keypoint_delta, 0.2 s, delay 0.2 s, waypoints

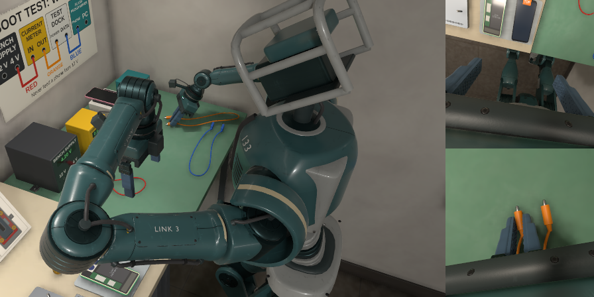R -112 952 1236, -51 85 -13, -24 0 97, 11. L -125 648 647, 0 100 0, 33 0 94, 110. Base. Camera 970, 5 65 75, 100 -8 0

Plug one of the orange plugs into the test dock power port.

R476457487495503525505503505 B499500500
